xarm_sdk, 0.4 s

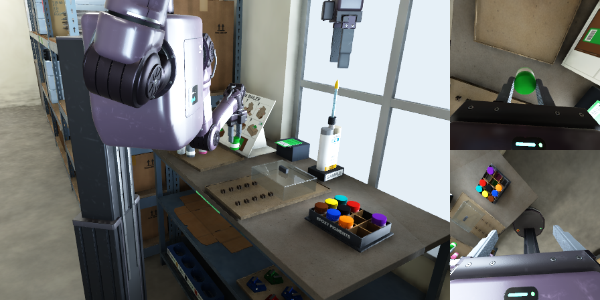R 443 28 541, 0 0 -100, 0 -100 0, 110. L 140 672 134, 0 0 -100, 53 85 0, 41. Base. Camera 325 -746 608, -15 93 -35, 99 16 1
right.set_servo_cartesian([442.9, 28.1, 540.8, 179.8, 0.1, 0.0])
right.set_gripper_position(850)
left.set_servo_cartesian([140.1, 671.7, 133.8, 179.9, -0.3, 148.2])
left.set_gripper_position(314)
base.move(0.0, 0.0, 0.0)

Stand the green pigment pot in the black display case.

right.set_servo_cartesian([442.8, 27.8, 540.7, 179.9, 0.1, 0.0])
left.set_servo_cartesian([203.6, 592.3, 132.8, 180.4, -0.2, 138.2])
left.set_gripper_position(238)
base.move(0.1, -0.1, 0.0)
